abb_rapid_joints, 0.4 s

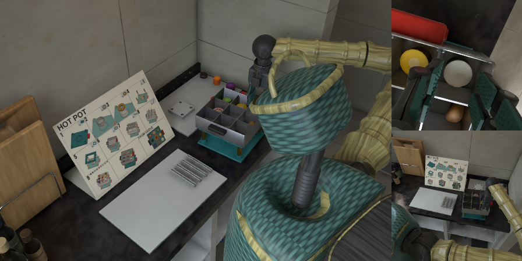R joints 148 76 41 123 -76 -90 115, 556 -428 183, 0 0 -100, -96 -28 0, 44. Torso joints 509. Base. Camera -230 523 1121, 58 -47 -67, -64 -77 -1
MoveAbsJ [148.1,75.9,40.9,123.2,-75.6,-90.1,115.4], vmax, fine, tool0;
g_MoveTo 44.4;
Set_torso [509.3];
Set_base [0.0,0.0,0.0];

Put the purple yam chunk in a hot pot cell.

MoveAbsJ [144.1,68.7,42.0,113.0,-75.7,-88.1,110.8], vmax, fine, tool0;
g_MoveTo 47.4;
Set_base [0.0,0.1,0.0];
